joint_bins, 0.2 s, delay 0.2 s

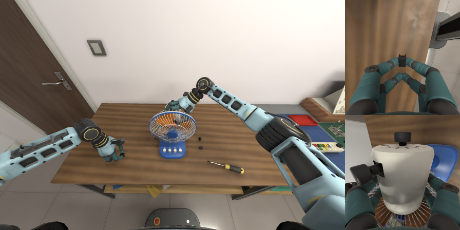R joints 69 24 -68 68 -76 76 -56, 539 -3 232, -14 65 -75, 0 -76 -65, 81, tips 19 -48 131, 19 49 131, -19 49 132, -19 -48 131. L joints 34 73 -55 119 76 -75 48, 380 275 118, 0 -16 -99, -99 -12 2, 7, tips 19 11 130, 19 -12 131, -19 -5 130, -19 4 130. Torso joints 781. Base. Head 0 47. Camera 132 2 681, 68 0 -73, 0 -100 0

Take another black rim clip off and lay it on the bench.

128 128 128 128 128 128 128 151 128 128 128 128 128 128 128 128 128 128 128 128 121 119 121 114 113 135 130 0 128 128 128 128 128 128 128 128 128 128 128 128 128 128 128 128 128 128
